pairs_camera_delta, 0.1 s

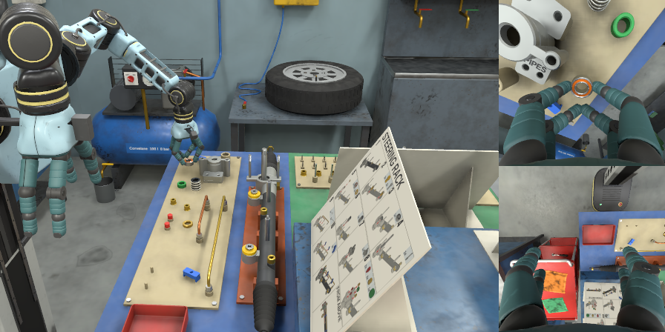R -252 44 648, 0 88 47, 6 -47 88, 112, tips 19 -66 131, 19 66 131, -19 66 131, -19 -66 131. L -206 -27 1555, 1 88 47, -89 22 -40, 25, tips 18 21 131, 19 -21 131, -19 -6 126, -19 5 127. Base. Camera 757, 0 -88 -47

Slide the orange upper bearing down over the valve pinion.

R: position x=-1 y=+0 z=+0 rotation rx=+0.0 ry=+0.0 rz=-0.1 | L: position x=+26 y=-42 z=-44 rotation rx=-0.1 ry=-0.1 rz=+0.1 grip=-15 thumb thumb_x=+0 thumb_y=-17 thumb_z=-6 index index_x=+0 index_y=+28 index_z=-12 middle middle_x=+0 middle_y=+11 middle_z=-5 ring ring_x=+0 ring_y=-11 ring_z=-6 | base forward=+0 left=+0 turn_left=+0.0
